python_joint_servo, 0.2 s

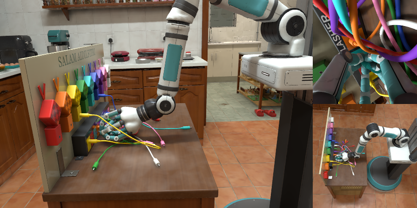R joints -11 60 109 13 -55 -111, 721 82 838, 91 -1 -41, -11 95 -28, 6, tips 0 -10 145, 9 -3 143, 6 9 144, -6 11 145, -14 -4 143. Torso joints 722. Base. Camera 515 908 1184, 1 -96 -28, -100 0 -4
arm.servo_j([-0.194, 1.045, 1.907, 0.233, -0.962, -1.933])
arm.gripper.move(0.006)
arm.move_thumb(0.000, -0.010, 0.145)
arm.move_index(0.009, -0.003, 0.143)
arm.move_middle(0.006, 0.009, 0.144)
arm.move_ring(-0.006, 0.011, 0.145)
arm.move_little(-0.014, -0.004, 0.143)
torso.move(0.722)
base.move(0.000, 0.000, 0.000)

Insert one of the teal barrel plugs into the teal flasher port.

arm.servo_j([-0.192, 1.047, 1.903, 0.226, -0.964, -1.933])
arm.gripper.move(0.037)
arm.move_thumb(0.000, 0.021, 0.118)
arm.move_index(-0.027, 0.009, 0.106)
arm.move_middle(-0.016, -0.023, 0.106)
arm.move_ring(0.018, -0.025, 0.103)
arm.move_little(0.021, 0.006, 0.110)
